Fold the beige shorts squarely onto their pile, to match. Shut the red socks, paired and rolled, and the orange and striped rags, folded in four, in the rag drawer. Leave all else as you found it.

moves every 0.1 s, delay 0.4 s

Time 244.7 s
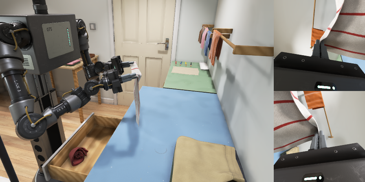C526 R498578451596479521479402499002e395609388 L495578503594480473521598501002e412625570

hold
hold
hold
hold
hold
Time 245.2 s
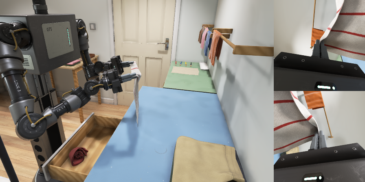C526 R498578451596479521479402499002e395609388 L495578503594480473521598501002e412625570

hold
hold
hold
hold
hold
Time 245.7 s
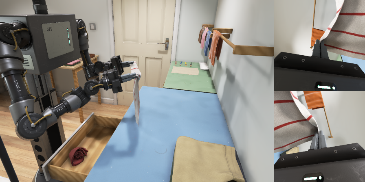C526 R498578451596479521479402499002e395609388 L495578503594480473521598501002e412625570

hold
hold
hold
hold
hold
